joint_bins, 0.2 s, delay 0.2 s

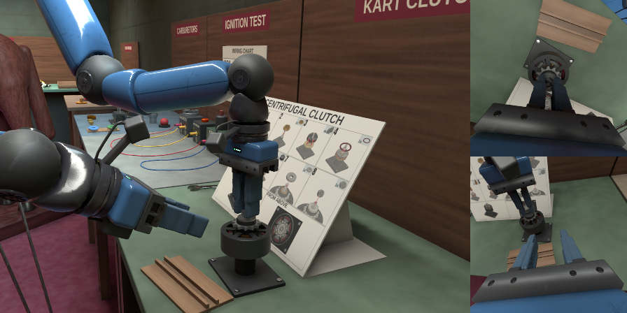R joints -7 -4 99 50 -55 120, 529 -25 1006, 54 69 -48, 79 -62 0, 44. L joints -10 24 76 0 -101 70, 572 130 970, -1 1 -100, -87 49 1, 16. Torso joints 826. Base. Camera 744 -509 1234, -28 93 -25, 96 30 2

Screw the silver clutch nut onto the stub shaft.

128 128 128 128 128 128 120 127 127 130 127 129 46 32 128 128 128 128
